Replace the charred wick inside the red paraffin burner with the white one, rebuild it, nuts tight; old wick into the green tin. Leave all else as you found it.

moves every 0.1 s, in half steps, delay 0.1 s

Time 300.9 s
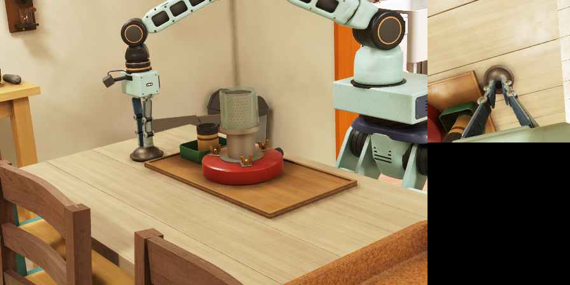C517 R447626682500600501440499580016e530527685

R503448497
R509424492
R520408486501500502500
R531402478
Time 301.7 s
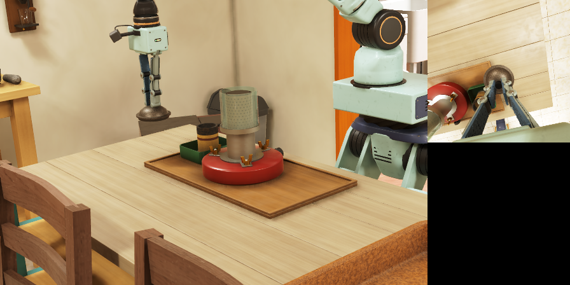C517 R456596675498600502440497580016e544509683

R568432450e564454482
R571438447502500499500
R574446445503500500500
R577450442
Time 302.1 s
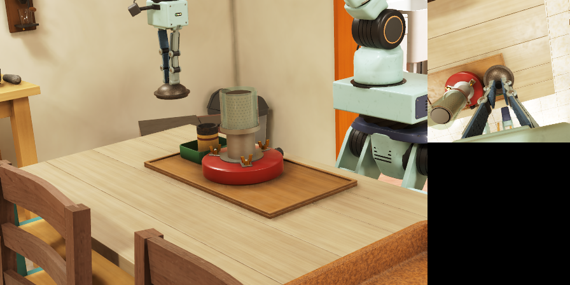C517 R471580664497600503440496580016e558498680

R581454441502500499500
R583462440502500499500
R583470437
R583476437503498500500
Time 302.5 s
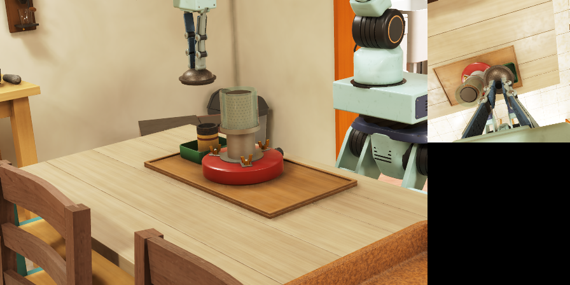C517 R488571651496600505440494580016e572491680

R581490441
R575502446
R553518460502500499500
R530526477
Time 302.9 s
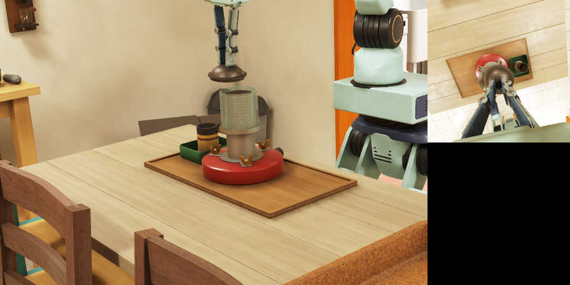C517 R505568637495600506440493580016e582487680

R511520491
hold
hold
hold
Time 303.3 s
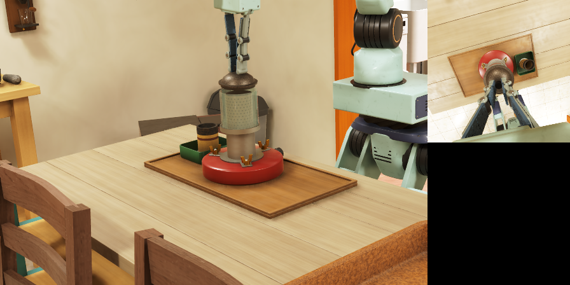C517 R509572634496600507440492580016e583487679

R500500500
R500504500
R500508497
R500508497
R502508499
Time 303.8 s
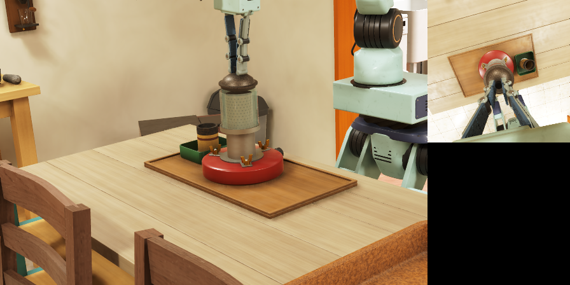C517 R509573634496600506440492580016e583487679

hold
R502502499
R502502499
R502504499
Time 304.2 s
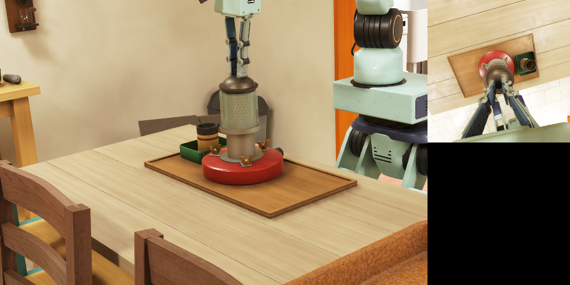C517 R509574634496600506440492580016e583487679

R500504500497500500500
R497504503495500497500
R495504504492500494500
R494504505492502494500
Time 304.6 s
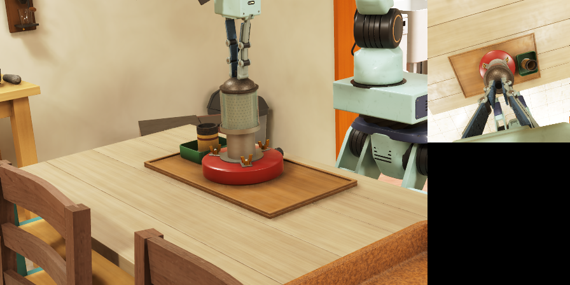C517 R509575634497600505440494580016e583487679

R497504503
R501504502499500498524
hold
hold
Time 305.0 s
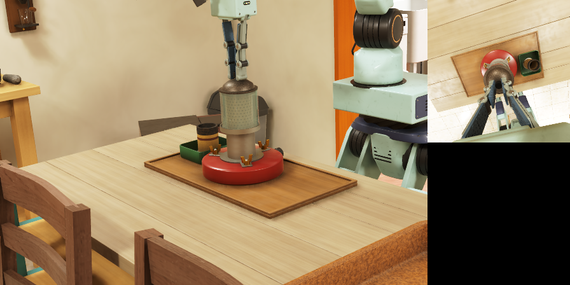C517 R509576634500600501440499580019e581487680

hold
hold
hold
R500480500
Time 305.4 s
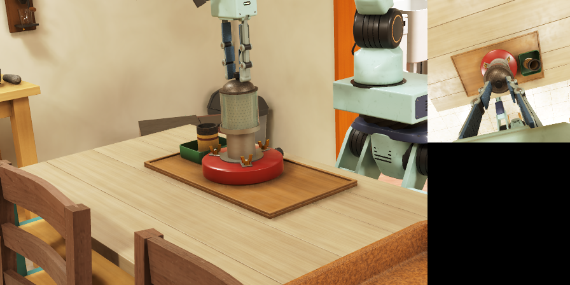C517 R509576634500600501440499580040e581487680

R501458502
R515440514
R532432525500500500540
R548432538498500501540
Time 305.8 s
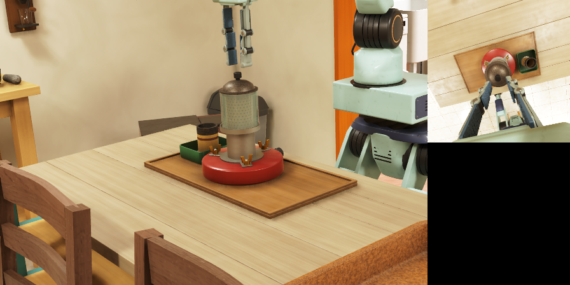C517 R511566636500600501440499580041e583485682

R560440549500500500540
R565452552502500499536
R563464549
R552480540
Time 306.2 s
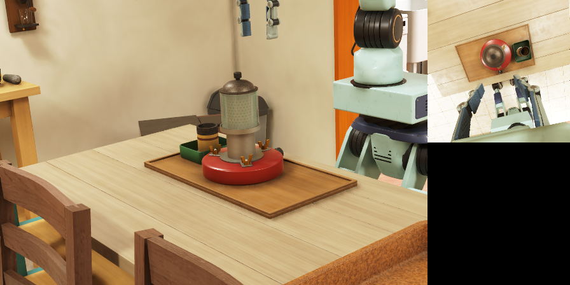C517 R524554646499600500440499580088e594480696

R536490527
R516498513
hold
R500500500
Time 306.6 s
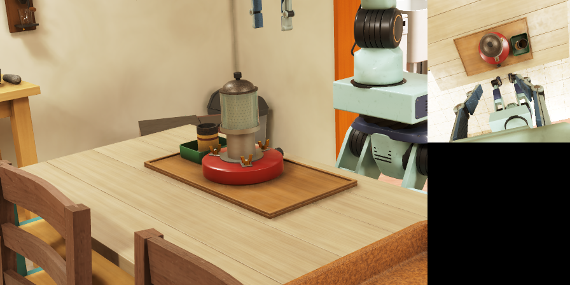C517 R531552651499600500440499580090e600478705

R500500500500500500500
hold
hold
hold
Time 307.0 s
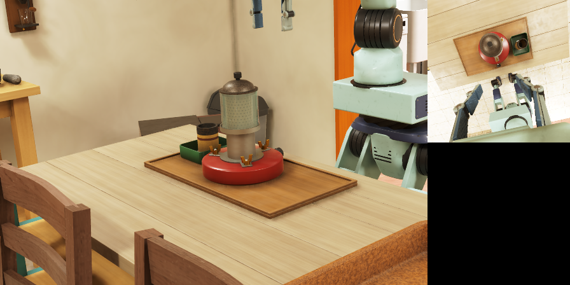C517 R531552651500600501440499580090e600478705

hold
hold
hold
hold
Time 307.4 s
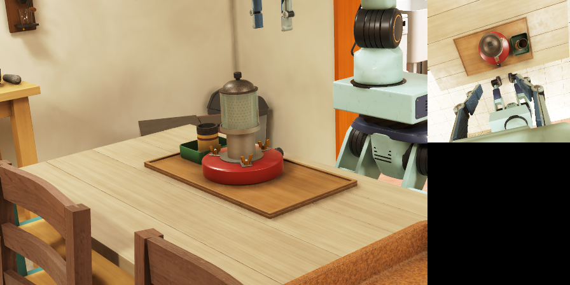C517 R531552651500600501440499580090e600478705

hold
hold
hold
hold
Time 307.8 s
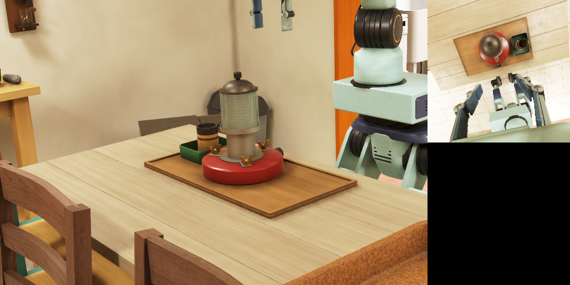C517 R531552651500600501440499580090e600478705

done
